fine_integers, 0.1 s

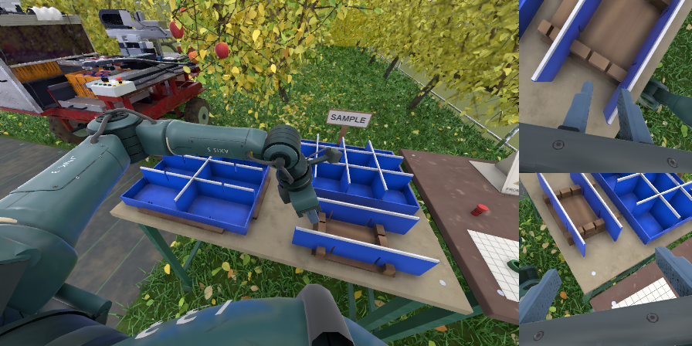R 337 -417 246, 50 58 -65, 87 -37 33, 110. L 407 -27 126, 14 -40 -91, -94 -33 0, 30. Base. Camera 110 23 486, 73 20 -65, 27 -96 0
33732,-41745,24595,-21445,-16492,-12234,11000,40725,-2700,12563,23198,-16501,5166,2955,0,0,0

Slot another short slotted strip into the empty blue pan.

33747,-41780,24536,-21439,-16472,-12235,11000,39449,-7517,12463,21577,-18218,4810,2955,-8,18,0
